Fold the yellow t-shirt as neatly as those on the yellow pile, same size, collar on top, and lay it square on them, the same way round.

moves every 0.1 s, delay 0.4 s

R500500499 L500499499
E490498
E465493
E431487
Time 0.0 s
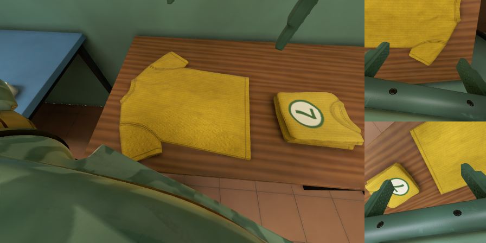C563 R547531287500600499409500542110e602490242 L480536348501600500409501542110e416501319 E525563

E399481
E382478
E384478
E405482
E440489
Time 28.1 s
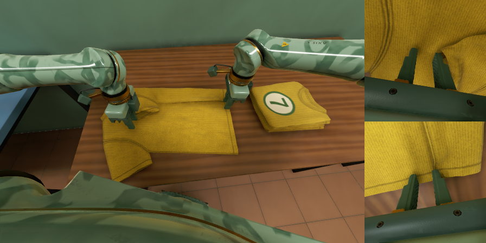C561 R543606327500600501504499600024e597533281 L456605305499599489504511599026e385547298 E514560

R499486491 L500486497
R500484489 L500484500500500500500
R500484488 L500484501502500500500
R500483488 L500484501
R499483489 L500484502502500500500
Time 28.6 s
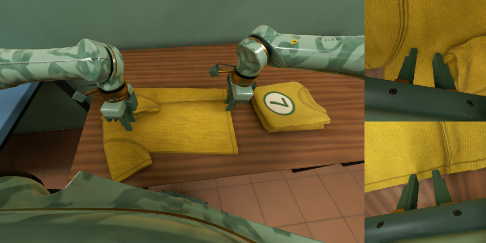C561 R543602322500600500504500600024e599530279 L456601302499599484504516599026e384545298 E514560

R499484490 L500485502
R500490493 L500491501
L500496500
hold
hold
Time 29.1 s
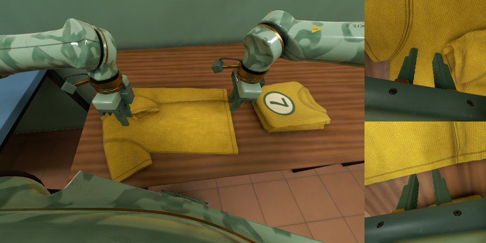C561 R543593316500600500504500600024e602525277 L455592302500599486504514599026e384541298 E514560

L500500499 B499500501
B491499511
B477497528
B462494545
B454491556
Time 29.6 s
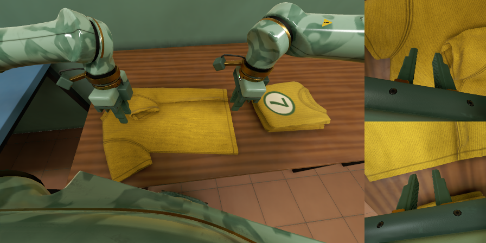C561 R543591315500600500504500600024e603523276 L455589303499599486504514599026e384539299 E514560

R499498497 B454491557
B462493547
B476496529
hold
hold
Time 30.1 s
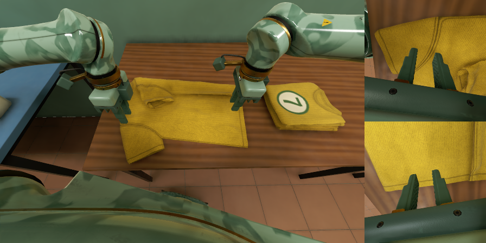C561 R543590315500600500504500600024e603523276 L456589303499599486504514599026e385539299 E514560

hold
hold
hold
hold
hold
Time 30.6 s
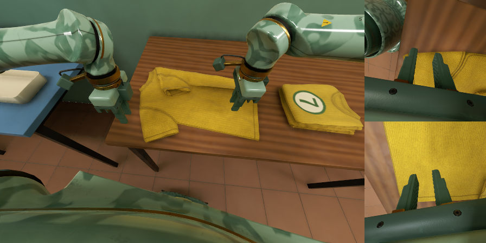C561 R543591315500600500504500600024e602523276 L455589303499599486504514599026e384539299 E514560

R506502494500502500503 L505503497501502500503
R512505488500503500506 L510506494502503500506
R517508483500505500500 L515509492504505499500
R520510481500506500504 L518510491504506499504
R523511478500507500500 L519511490505507499500
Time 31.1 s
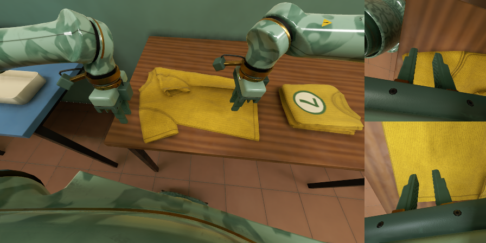C561 R543591315500600500504500600024e602523276 L455589302499599486504514599026e384539299 E514560

R524512477500507500500 L521513489505507499500
R524512478500507500500 L521513490505507499500
R522511479500506500500 L519511490504506499500
R518508482500506500500 L515509492504505499500
R514506486499504500503 L512507493503504500500
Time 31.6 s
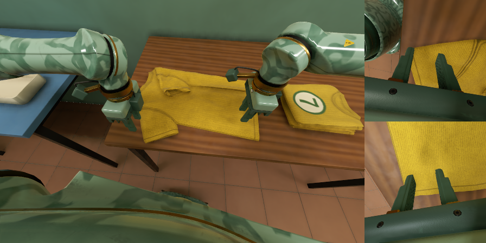C561 R552595306500600500513500599034e612526268 L463594299499600492513508599036e391543304 E514560

R508504492499502500500 L507504496
L502501499500501500500
hold
hold
hold
